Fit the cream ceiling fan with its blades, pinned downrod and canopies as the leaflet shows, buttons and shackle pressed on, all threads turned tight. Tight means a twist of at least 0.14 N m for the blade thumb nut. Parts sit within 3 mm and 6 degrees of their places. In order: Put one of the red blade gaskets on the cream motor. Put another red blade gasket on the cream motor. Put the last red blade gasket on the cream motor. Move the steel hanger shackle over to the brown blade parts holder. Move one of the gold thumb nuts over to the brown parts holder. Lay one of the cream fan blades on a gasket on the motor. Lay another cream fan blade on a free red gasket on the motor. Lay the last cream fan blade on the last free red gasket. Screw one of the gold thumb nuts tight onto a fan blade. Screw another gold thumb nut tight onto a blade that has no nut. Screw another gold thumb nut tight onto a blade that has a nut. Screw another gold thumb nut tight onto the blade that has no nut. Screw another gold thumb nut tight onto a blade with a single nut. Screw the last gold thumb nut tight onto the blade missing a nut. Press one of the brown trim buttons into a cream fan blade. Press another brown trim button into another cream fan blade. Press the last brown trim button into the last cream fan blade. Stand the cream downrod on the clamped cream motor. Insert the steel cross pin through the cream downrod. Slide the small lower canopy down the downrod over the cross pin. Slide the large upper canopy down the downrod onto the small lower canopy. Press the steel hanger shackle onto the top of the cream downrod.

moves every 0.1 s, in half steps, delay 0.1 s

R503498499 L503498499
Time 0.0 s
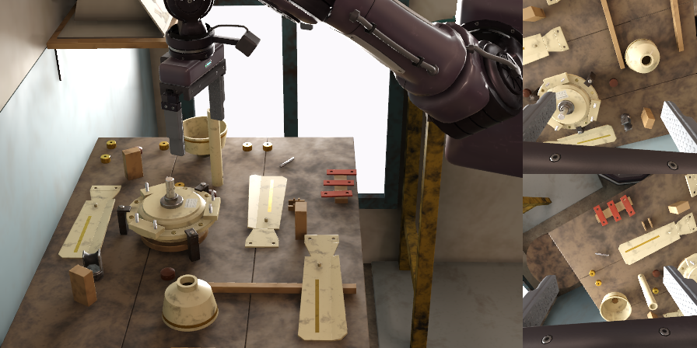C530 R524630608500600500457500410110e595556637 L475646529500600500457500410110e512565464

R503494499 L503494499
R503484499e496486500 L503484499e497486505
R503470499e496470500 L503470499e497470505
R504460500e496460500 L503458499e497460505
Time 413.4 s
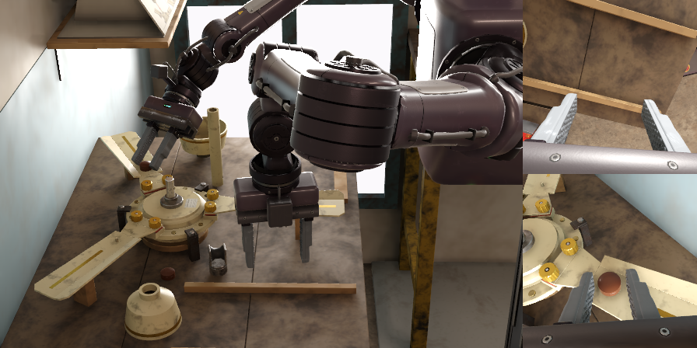C530 R442696596455557431416501555032e540615656 L503681497500600500599500512068e520589428

Re483482489 Le488480505
Re485486490 Le490484506
R503500499e489490492 Le491486504
Re489492492 L501496498e493488505
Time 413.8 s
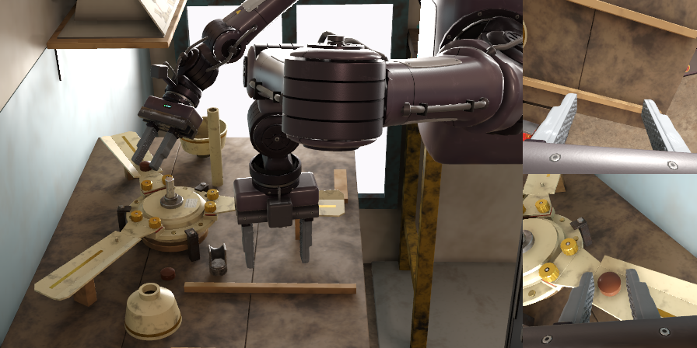C530 R442696596455557431417500555032e537611654 L503681497500600500599500512068e517584430

Le495494502
hold
hold
hold
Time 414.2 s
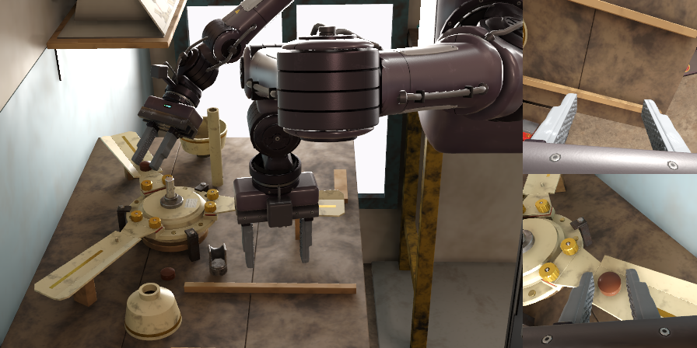C530 R442696596455557431416500555032e536609653 L502681496500600500599500512068e516582430

hold
R510496510
R519492524
R532484547
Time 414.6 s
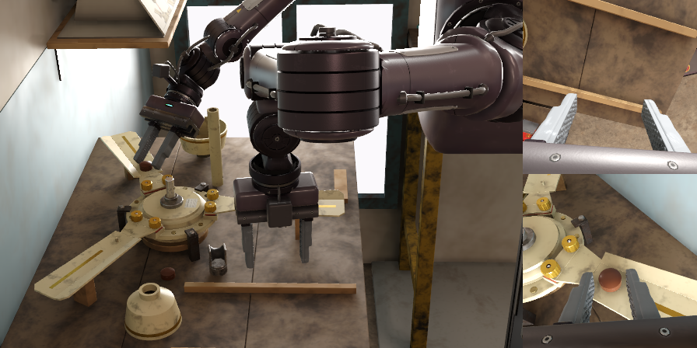C530 R442696596455558432416501555032e537609654 L502681496500600500599500512068e517582430

R545478563500500500505
R564478571503498504500
R578480570503494506500
R591490554508490511500
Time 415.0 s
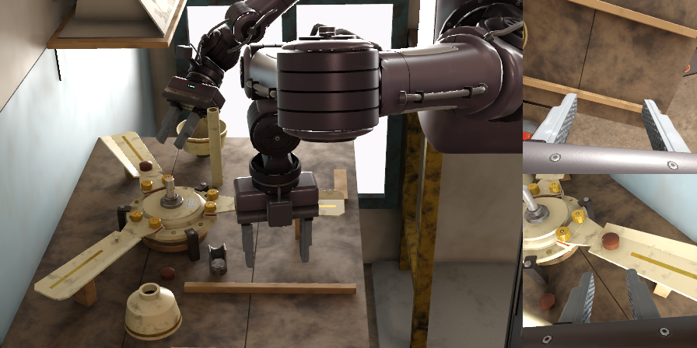C530 R454692612455558432416498554032e549606660 L503681497500600500599500512068e517582430

R602502530511484517500
R606514501518480521500 L501500498
R605518475525478521500
R585508453538476514500
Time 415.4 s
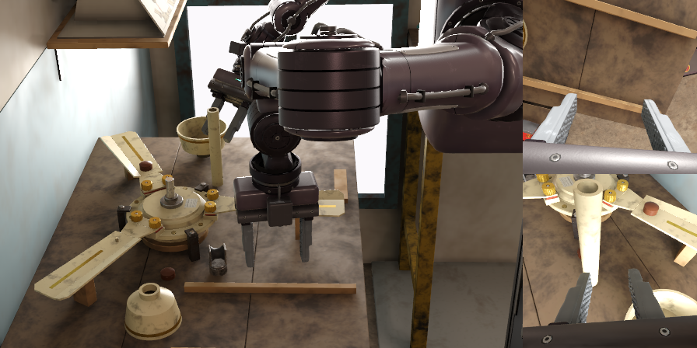C530 R477693616455559433412481543037e568604665 L503681497500600500599500512068e517582430

R564496437549474506500
R531480426560476494500
R502468426570480484500
R480470441568482480500e347480476 Le498500504
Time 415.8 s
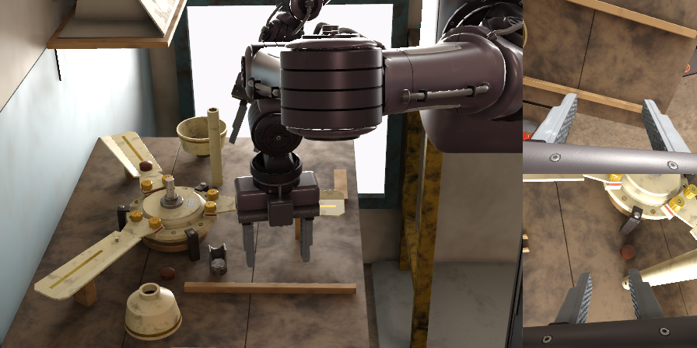C530 R488691602466582454406469515037e575603666 L503680497500600500599500512068e516583430

R467478457559486480500
R463490464554488479500
R457508474554484479500
R453526481552484476500
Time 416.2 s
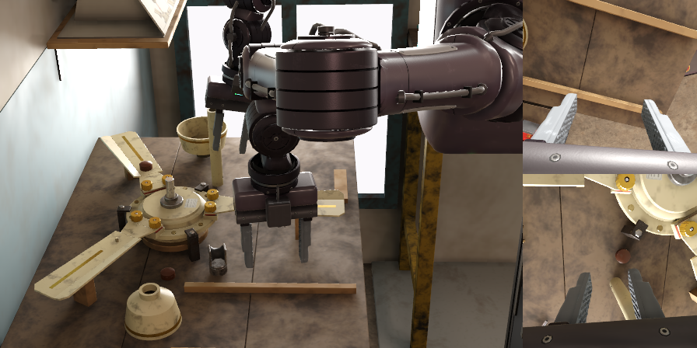C530 R480688594483598493402482492037e540598656 L502681497500600500599500512068e516582430

R460544490541488479500e382488377
R471554498528490486500e424496402
R485546508515494494500
R498532508
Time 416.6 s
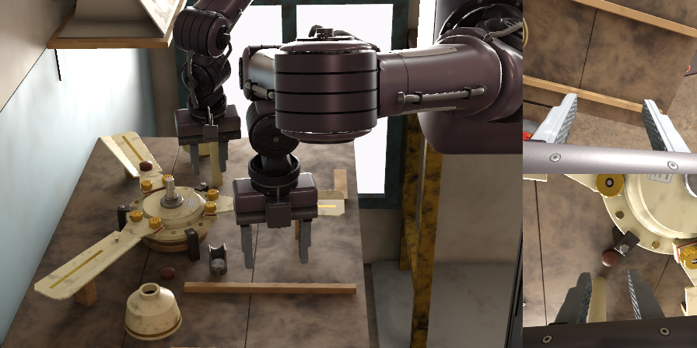C530 R472698592496598520402500480037e514595632 L502681496500600501599500512068e516582430

R502516508
R503504504500500500500
hold
hold
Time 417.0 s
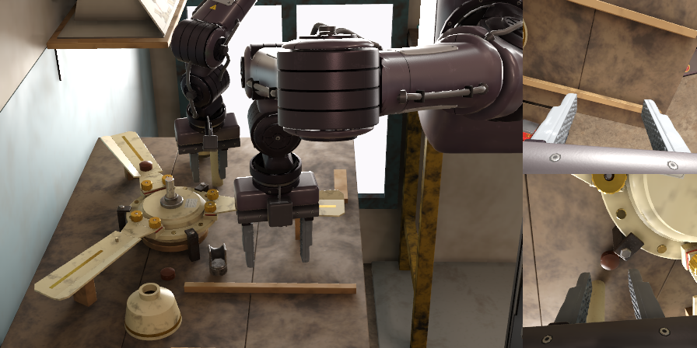C530 R472702593496598521402500480037e513597629 L503681497500600500599500512068e517582430

R502512501
R500526504499500502500
R501532507
R501532507
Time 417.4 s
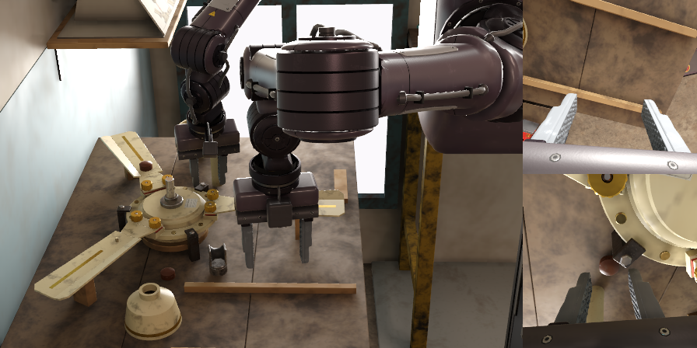C530 R471706594496598521402500480037e513599629 L502681496500600501599500512068e517582430

R502528505
R502524505
R503514504
R502502501
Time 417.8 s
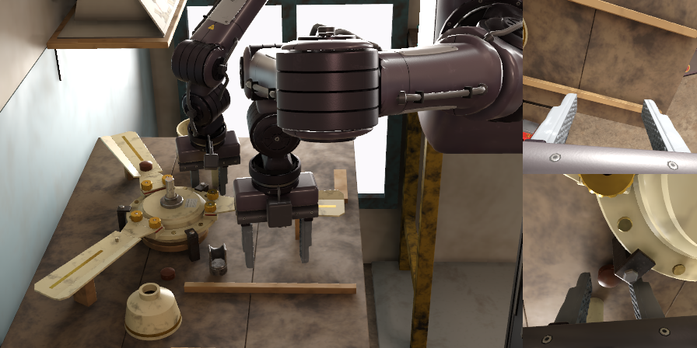C530 R471712595496598521402500480037e512602629 L502681496500600501599500512068e517582430

hold
R502498501500500500474
hold
hold
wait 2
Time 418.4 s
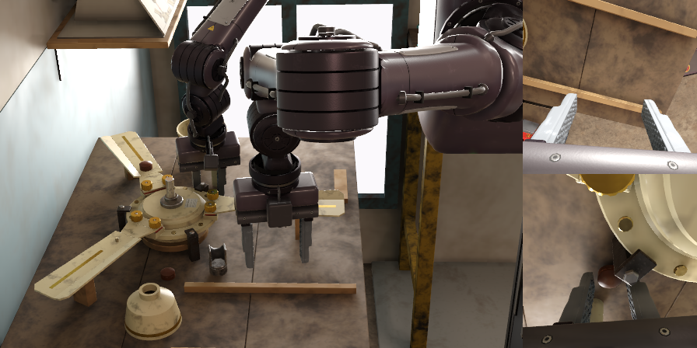C530 R471712595496598521402500480025e512603629 L502681496500600501599500512068e517582430

hold
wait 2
R504490497
R509480496
R522470496
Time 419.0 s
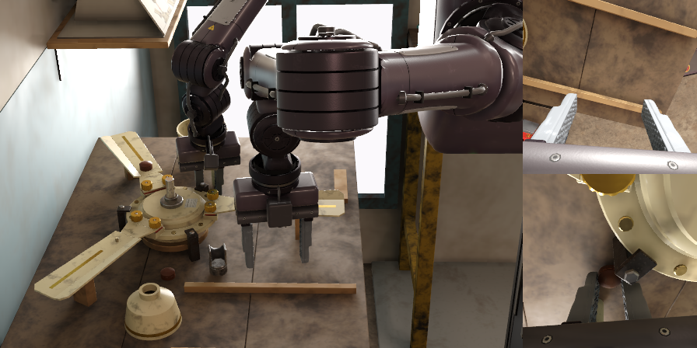C530 R471711595496598521402500480022e512602629 L502681496500600500599500512068e517582430

R539462499
R564456500499500497500
R578452499500502496500
R581452489500504496500e516474518
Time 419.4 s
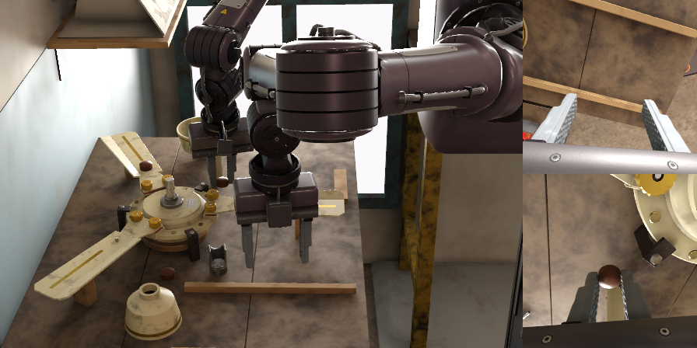C530 R480703594496598520402500480022e516598634 L502681496500600501599500512068e517582430

R572456476500506496500e502462496
R549460452501510498500e481454464
R523466428500514500500e465456435
R502480412500518500500e456464413
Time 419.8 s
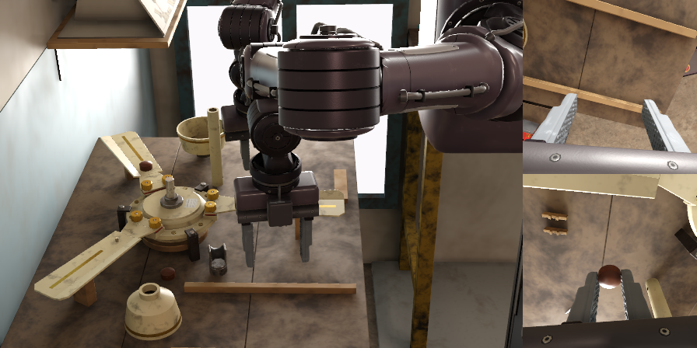C530 R494694589499598520401502485022e517590634 L503680497500600500599500512068e516582430

R491488404502520501500e456480405
R487496411501518503500e465484406
R488502425498516504500e476490426
R492506452498512504500
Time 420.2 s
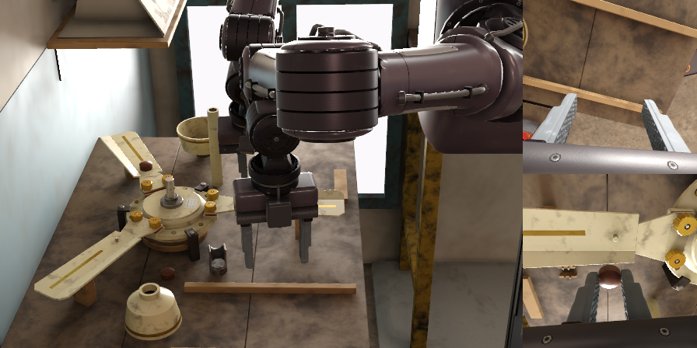C530 R493691569501598522400501499022e508584614 L502681496500600501599500512068e516582430

R496508478499508502500
R499508497
R501506507
hold
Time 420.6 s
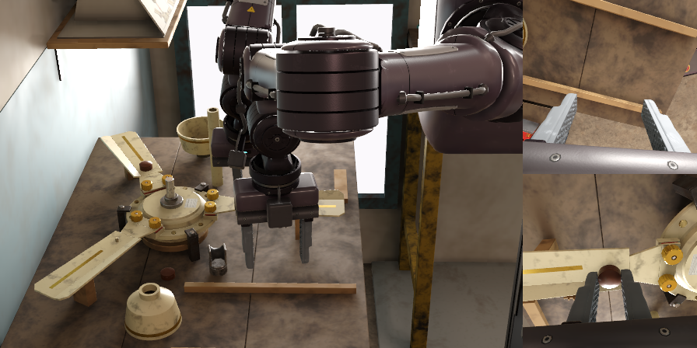C530 R492692562501598521400500505022e506585607 L502681496500600501599500512068e516582430

hold
hold
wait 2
R503500504
hold
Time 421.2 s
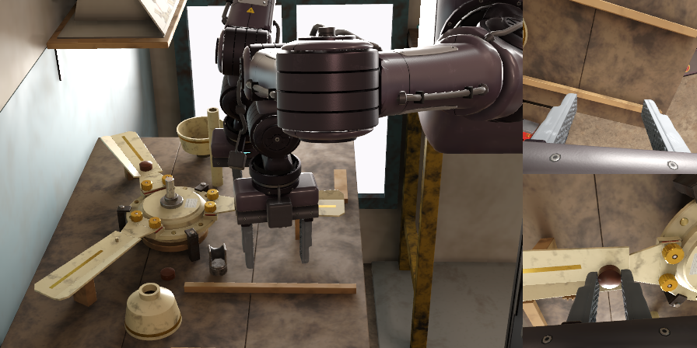C530 R491693562501598521400500505022e506585608 L502681496500600501599500512068e516582430

hold
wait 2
R503500504500502500500
R503502504
R501504503
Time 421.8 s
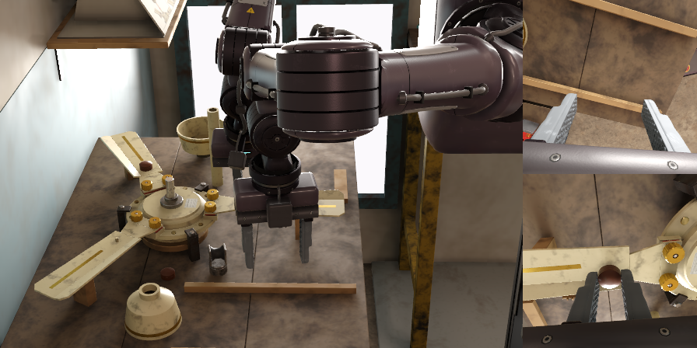C530 R492693563501598521400500506022e506585608 L502681496500600501599500512068e516582430

R502506501
R502506501
R502506501
R502508501
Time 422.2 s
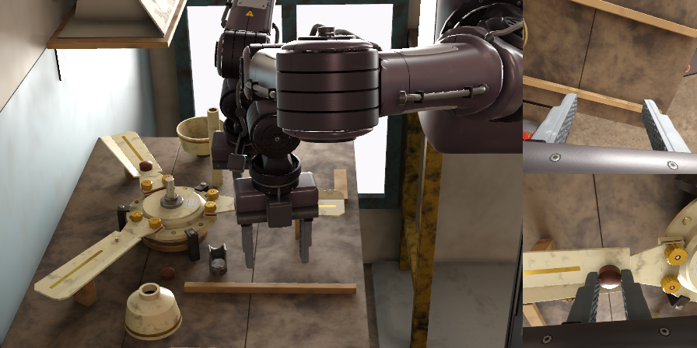C530 R492694563501598521400500506022e506586608 L502681496500600501599500512068e516582430

R504508502
R504508502
R502506501
R502498501
